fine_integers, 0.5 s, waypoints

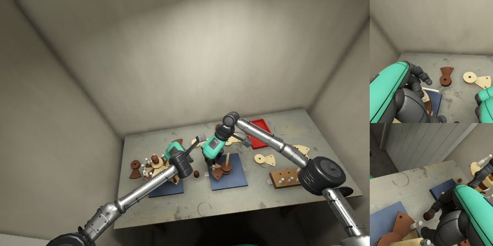R 506 58 991, -2 -3 -100, -49 87 -1, 12, tips 15 28 124, 15 66 126, 7 44 69, -10 40 62, -21 39 56. L 529 179 1058, 19 -27 -94, -82 -57 0, 41, tips 15 -8 124, 15 -85 125, 6 -44 74, -10 -40 66, -22 -39 59. Base. Camera 158 139 1741, 62 2 -79, -11 -99 -12
50627,5797,99066,7908,-30092,312,1189,1465,2799,12444,1497,6554,12573,682,4423,6878,-992,4034,6180,-2143,3876,5636,52885,17873,105844,26181,-13608,4449,4139,1471,-801,12423,1511,-8501,12531,600,-4378,7446,-982,-4012,6581,-2162,-3938,5928,0,0,0

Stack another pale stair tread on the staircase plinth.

57599,-4515,106032,3381,-30826,261,1186,1475,2752,12447,1490,6538,12568,642,4327,7364,-1001,4055,6582,-2145,3908,5902,62942,14025,96435,28824,-7685,5822,4175,1469,-809,12424,1516,-8501,12530,602,-4379,7456,-989,-4001,6630,-2092,-3876,5944,2,-5,-2
